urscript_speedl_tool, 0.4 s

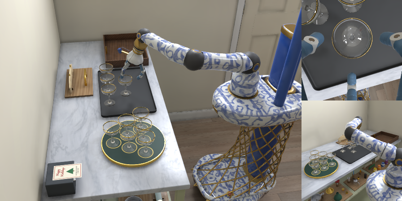R -109 989 1556, -33 94 6, 60 17 78, 97, tips 0 -56 146, 49 28 146, -48 28 146. Camera 1135, 1 60 80, 100 -1 0

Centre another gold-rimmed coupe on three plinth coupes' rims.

speedl(in_tool([-0.007, 0.004, 0.090, 0.00, 0.00, 0.00]), a=5)
rq_move(82)
set_thumb([0.000, 0.000, 0.000])
set_index([0.000, 0.000, 0.000])
set_middle([0.000, 0.000, 0.000])
